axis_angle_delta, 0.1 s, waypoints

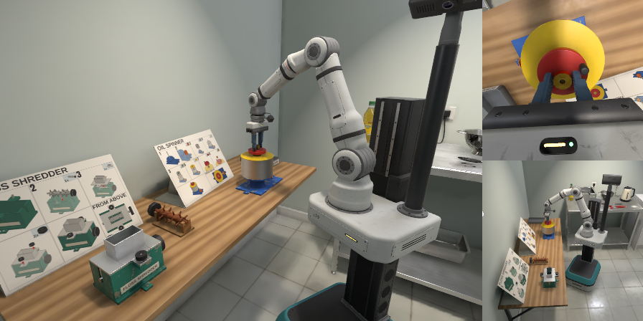R 167 -478 219, 0 -1 -100, 96 30 0, 33. Base. Camera 797 574 542, -43 -85 -31, -89 46 -2

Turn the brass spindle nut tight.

position: 0.1 0.1 0.1; rotation: 0.00 0.02 1.00 29.5
base: 0.1 0.0 0.0
